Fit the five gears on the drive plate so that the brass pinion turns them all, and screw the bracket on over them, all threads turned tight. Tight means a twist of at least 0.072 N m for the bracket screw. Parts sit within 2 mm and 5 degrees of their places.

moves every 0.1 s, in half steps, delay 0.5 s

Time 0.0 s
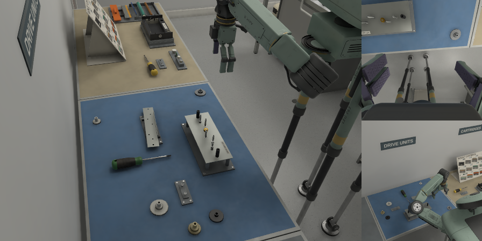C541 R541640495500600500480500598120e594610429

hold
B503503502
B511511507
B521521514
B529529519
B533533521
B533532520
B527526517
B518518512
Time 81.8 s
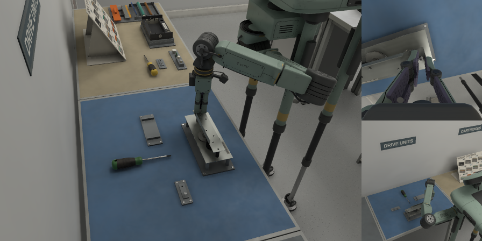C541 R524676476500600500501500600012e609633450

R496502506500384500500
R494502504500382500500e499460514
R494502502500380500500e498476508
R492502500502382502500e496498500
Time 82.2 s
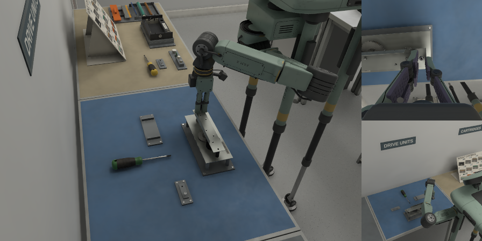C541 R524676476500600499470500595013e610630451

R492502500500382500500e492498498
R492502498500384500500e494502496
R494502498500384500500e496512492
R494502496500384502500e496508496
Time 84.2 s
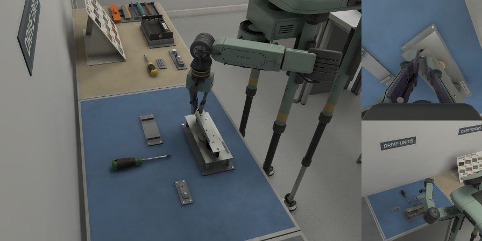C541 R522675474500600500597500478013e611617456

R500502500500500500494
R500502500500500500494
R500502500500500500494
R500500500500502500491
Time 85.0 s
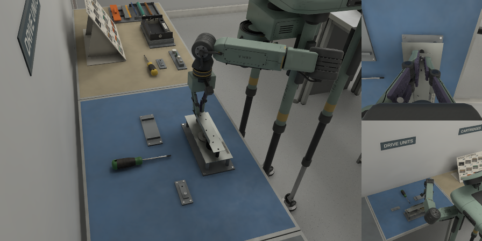C541 R523676474500600500596500530009e612616456

R494500500500602500500
R494500502500618500500
R494500504500618500500
R494500504500614500500e487526487
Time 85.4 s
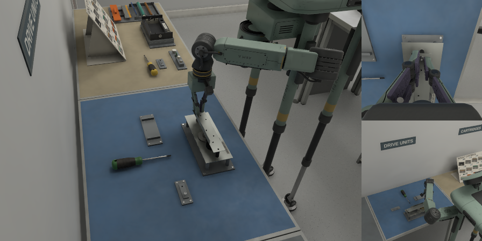C541 R523676474500600500596500528008e612617456

R494500506502618500500e490516492
R496502506502616500500e496502498
R496502508500616500500e494502498
R498502508500618500500e500490502
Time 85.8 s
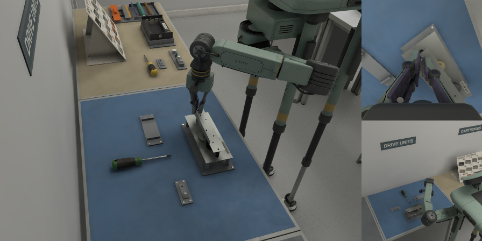C541 R522676474500600500591500458008e609626452

R500502508502618500500e502504498
R500502508502616500500e500500500
R502502508502616500500e500508498
R504502508500616500500e502498502
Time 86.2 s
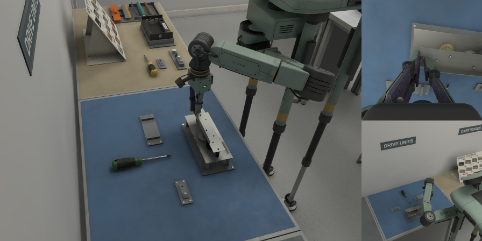C541 R521676475500600500530500405008e607630450

R504502506500618500500e506498502
R506502506502618500500e506500502
R506502504502616500500e506508500
R506502502502616500500e506510500
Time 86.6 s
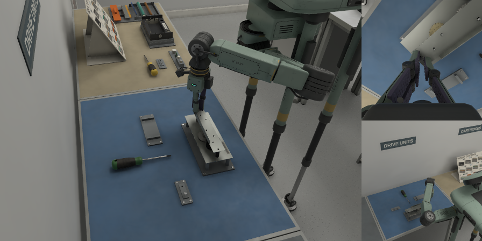C541 R521676476500600500449500414008e606629450

R506502500500618500500e508498504
R506502500500616500500e508498504
R506502498500616500500e508492506
R504502498500618498500e502508498
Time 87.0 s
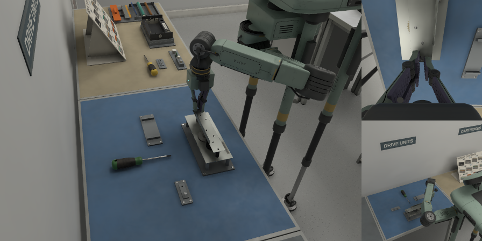C541 R523676477500600499402500480008e607629450

R504502496500616500500e504502502
R502502496500618500500
R502502496500592500500e496526494
R500502498500546500500
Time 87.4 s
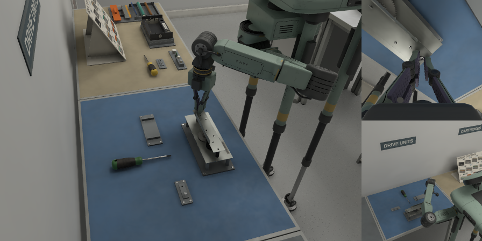C541 R524676477500600500420500559008e609630451

R500502500500514500500
hold
hold
R500502502500500500510
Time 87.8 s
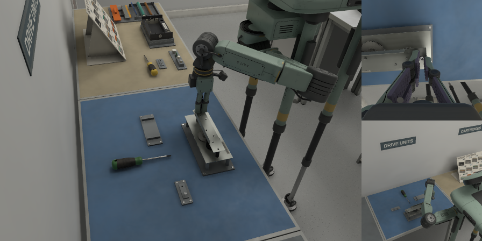C541 R524676476500600500488500599008e610631451

R500502502500500500505
hold
hold
R500502502500474500500
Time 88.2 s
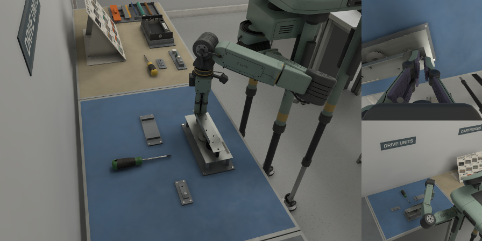C541 R524676475500600500501500600008e609633450

R500502504500430500500
R500502506502394500500
R498502506502384500500e511440521
R496502506500382500500
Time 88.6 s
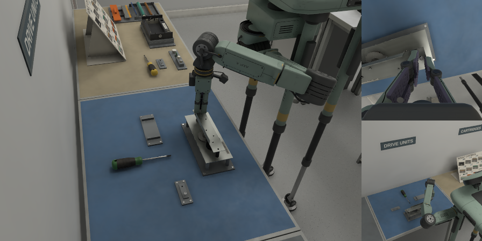C541 R524676476500600500501500600012e609633450

R496502506500382500500
R496502504502382500500e499472512
R494502500502382500500e496494502
R492502498500382500500e494502496
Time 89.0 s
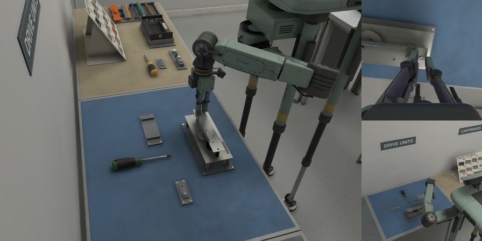C541 R524675476500600500451500587013e610628452

R492502500500382500500e492508494
R494502498500384500500e494508494
R494502496500382500500e496502498
R494502494500382500500e496504496
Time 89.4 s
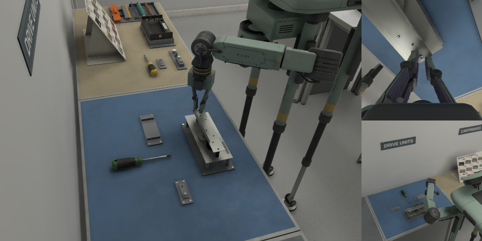C541 R523675477500600500403500522013e611617456

R496502494500384500500e498500500
R498502492500382500500e500506498
R500502494500384500500e504494504
R500502494500382500500e504500500
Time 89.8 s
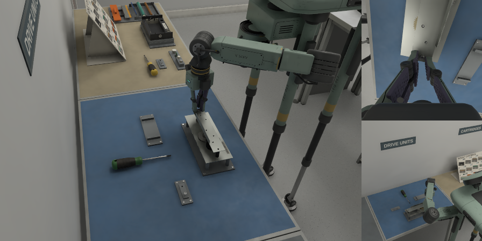C541 R522675477500600500419500442013e609618455

R502502494500384500500e504500500
R504502494500382500500e506504500
R506502494500382500500e506506500
R506502496500384500500e508502502
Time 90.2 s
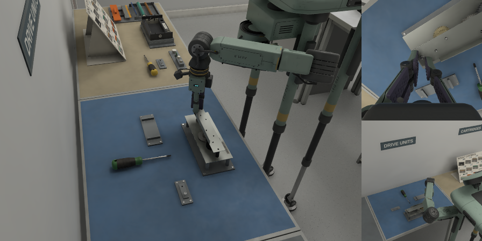C541 R521675476500600500488500401013e609618454

R506502496500384500500e506506500
R506502498500382500500e510494506
R506502498500382500500e508498504
R506502500500408500500e508496504
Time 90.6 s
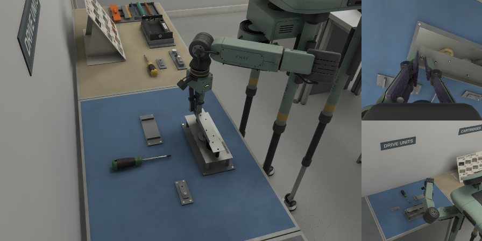C541 R522675474500600500566500425013e610617455

R502502500500452500500
R500502500500486500500
hold
hold
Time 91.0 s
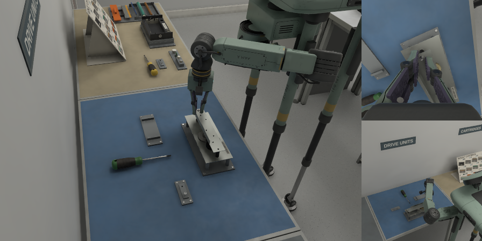C541 R523675474500600500600500498013e611618455

R500502500500500500493
R500502500500500500493
R500502500500502500493
R500502500500502500491
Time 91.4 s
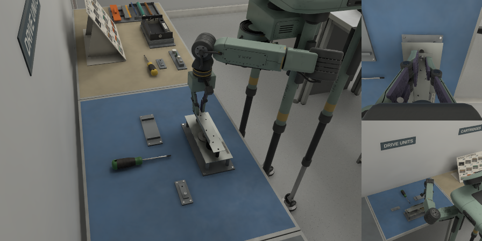C541 R523675474500600500596500529013e612617456

hold
hold
R498500500500526500500
R496502500500570500500
R494502500500602500500
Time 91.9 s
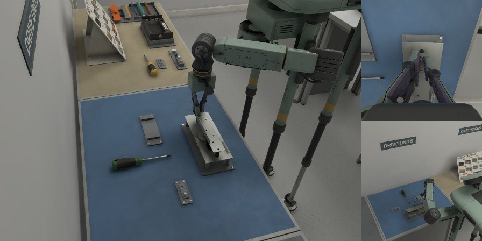C541 R523676474500600500596500529008e612617456

R494502502500614500500
R494502504500618500500
R494502504500618500500e487532485
R494502506500616500500e488518491
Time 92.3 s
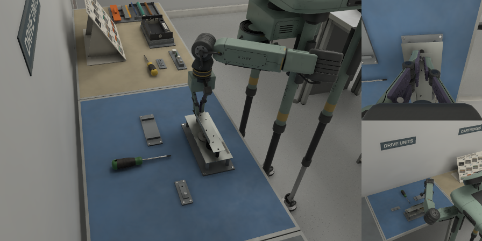C541 R523676474500600500599500516008e612618456

R496502506500618500500e494502498
R496502508502618500500e494508496
R498502508502616500500e498498500
R500502508502616500500e498502500
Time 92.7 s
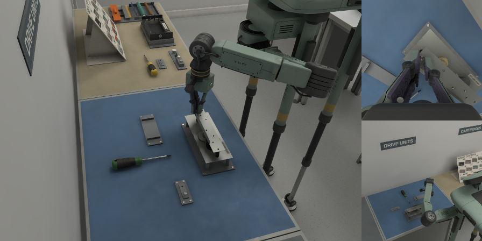C541 R522676474500600500580500441008e608627451

R500502508500616500500e502492502
R502502508500620500500e500506498
R504502508502616500500e504502500
R504502506502616500500e502512498
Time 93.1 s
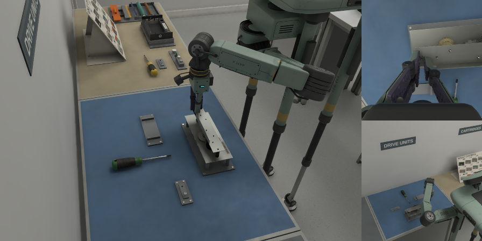C541 R521676475500600500509500400008e607629450

R506502506502618500500e506502502
R506502504500618500500e506502502
R506502502500618500500e508500502
R506502500502618500500e510496504
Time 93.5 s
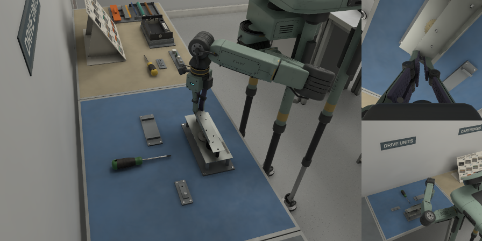C541 R522676476500600499433500426008e606629450

R506502500502618500500e504506502
R506502498500616500500e508504502
R504502498500618500500e504508500
R504502496500618500500e504496504
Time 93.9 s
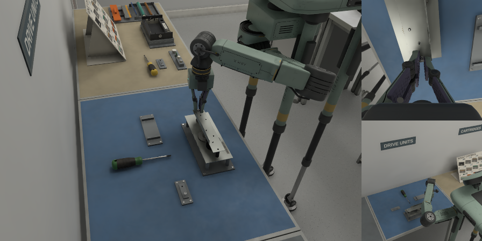C541 R523676477500600499400500500008e608630450

R502502496500618500500e498512498
R502502496500592500500
R500502498500550500500
hold
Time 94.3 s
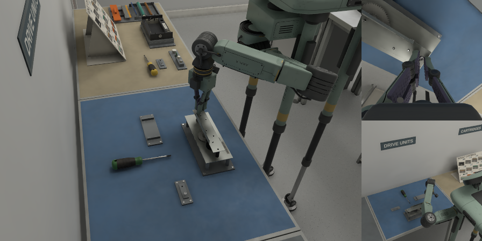C541 R524676476500600500433500574008e609630451

R500502502
hold
R500502502500500500510
R500502502500500500505
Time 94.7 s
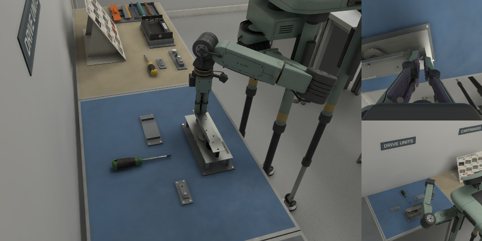C541 R524676475500600500498500600008e609632450

hold
hold
R500502500500472500500
R500502504502426500500
R498502506502392500500e513444519
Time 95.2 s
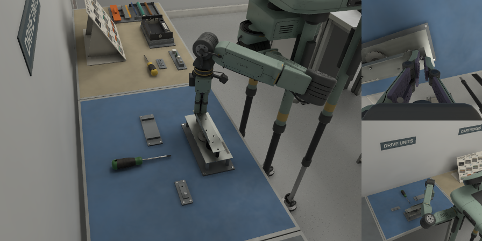C541 R524676475500600500501500600008e609633450

R498502508500380500500
R496502506500378500500
R496502506500376500500e503452518
R494502504500378502500e500474510
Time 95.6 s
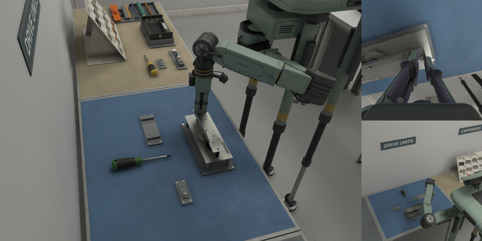C541 R525676476500600500488500599013e610631451

R494502502500380502500e498502498
R492502498502378500500e496500498
R492502496502378500500e494500498
R496502494500380500500e496508496
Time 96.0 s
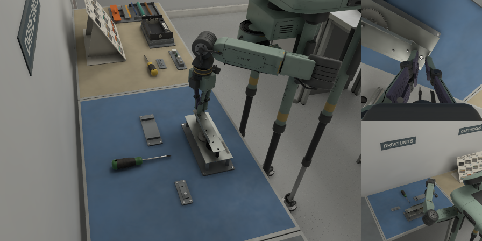C541 R524676477500600500424501566013e611621454

R500502492500380500500e504502500
R502502492500404500500e504500502
R502502496500450500500e504502500
R500502498500486500500
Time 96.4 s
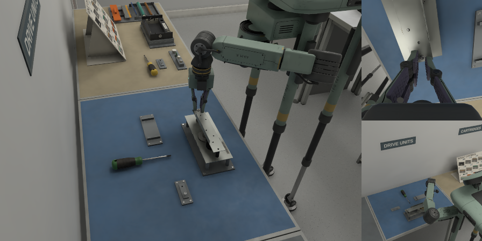C541 R523675477500600500401500485013e610617455

hold
hold
R500502500500502500494
R500502500500502500494
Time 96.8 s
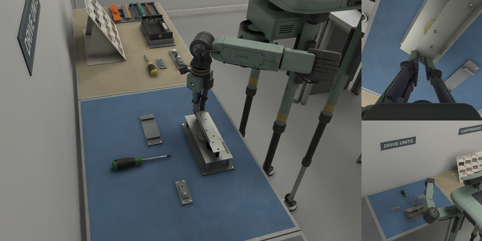C541 R522675476500600500442500418013e610617455

R500502500500500500494
R502502500500500500491
hold
hold
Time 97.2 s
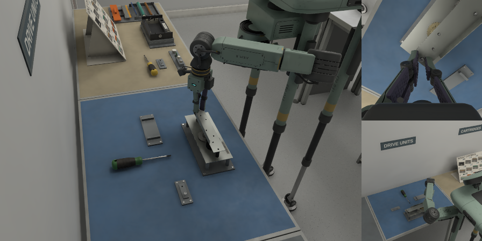C541 R522676476500600500448500415013e610618455

R502502500500528500500
R502506502500574500500
R502506502500610500500
R502506502500622500500
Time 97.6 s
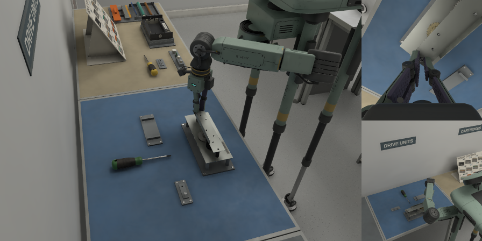C541 R522676476500600500448500415008e610618455

R502506502500622500500e491552484
R502506500500624500500e496524494
R500506498500626500500e500504500
R498506498500628500500e500500500
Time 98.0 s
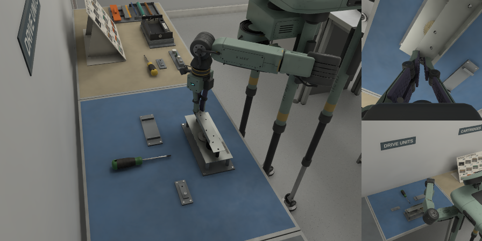C541 R522676476500600500430500428008e610621453

R498506500500626500500e500494502
R498506502500624500500e496512496
R498506502500598500500
R496506502502552500500
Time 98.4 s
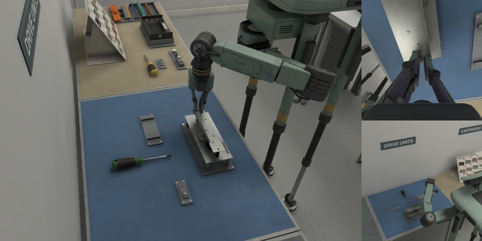C541 R523676476500600500400500505008e608630450

hold
hold
hold
R496506504502530502500
